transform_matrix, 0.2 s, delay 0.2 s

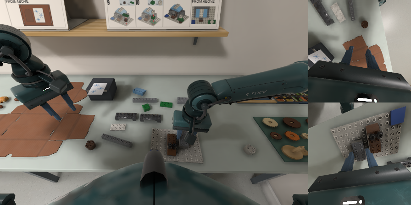R 333 -116 42, 0 1 -100, 10 100 1, 35. L 360 291 156, 0 0 -100, -79 62 0, 38. Base. Head 0 46. Camera 110 0 454, 70 0 -72, 0 -100 0
right matrix: -0.995 0.097 -0.002 0.333 0.097 0.995 0.013 -0.116 0.004 0.012 -1.000 0.042; gripper: 0.035
left matrix: -0.617 -0.787 -0.002 0.360 -0.787 0.617 0.003 0.291 -0.001 0.004 -1.000 0.156; gripper: 0.038
base: 0.000 0.000 0.000
head: 0.000 0.799

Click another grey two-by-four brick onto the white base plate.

right matrix: -0.859 0.513 0.011 0.385 0.511 0.854 0.098 -0.124 0.041 0.090 -0.995 0.067; gripper: 0.045
left matrix: -0.617 -0.787 -0.003 0.359 -0.787 0.617 0.003 0.291 -0.001 0.004 -1.000 0.156
